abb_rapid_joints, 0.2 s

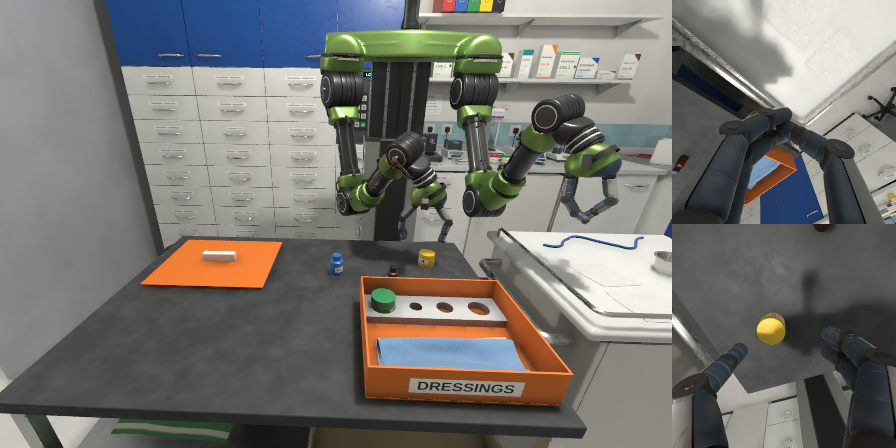R joints -25 12 123 30 -105 146, 448 13 968, 0 0 -100, -26 -97 0, 81, tips 0 -50 146, 12 49 147, -12 48 147. L joints 5 26 124 -23 -101 -157, 587 312 1083, 22 4 -98, 75 64 19, 0, tips 0 0 140, 12 0 144, -12 4 142. Torso joints 592. Base. Camera 1203 -208 1318, -92 -2 -39, -3 100 1
T_ROB_R: MoveAbsJ [-25.5,12.4,123.0,30.1,-104.7,146.4], vmax, fine, tool0;
T_ROB_R: g_MoveTo 81.4;
T_ROB_R: Set_thumb [0.0,-49.9,145.5];
T_ROB_R: Set_index [11.5,48.7,146.6];
T_ROB_R: Set_middle [-11.5,48.5,146.9];
T_ROB_L: MoveAbsJ [5.3,25.8,123.6,-22.5,-100.8,-157.2], vmax, fine, tool0;
T_ROB_L: g_MoveTo 0.0;
T_ROB_L: Set_thumb [0.0,0.1,139.9];
T_ROB_L: Set_index [11.5,-0.1,144.0];
T_ROB_L: Set_middle [-11.5,4.2,142.5];
Set_torso [592.0];
Set_base [0.0,0.0,0.0];

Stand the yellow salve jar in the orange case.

T_ROB_R: MoveAbsJ [-25.6,11.7,122.1,29.8,-103.3,145.7], vmax, fine, tool0;
T_ROB_R: Set_thumb [0.0,-50.2,145.5];
T_ROB_R: Set_index [11.5,48.3,146.5];
T_ROB_R: Set_middle [-11.5,48.6,146.8];
T_ROB_L: Set_thumb [0.0,7.4,142.6];
T_ROB_L: Set_index [11.5,-8.1,147.3];
T_ROB_L: Set_middle [-11.5,-6.3,146.9];
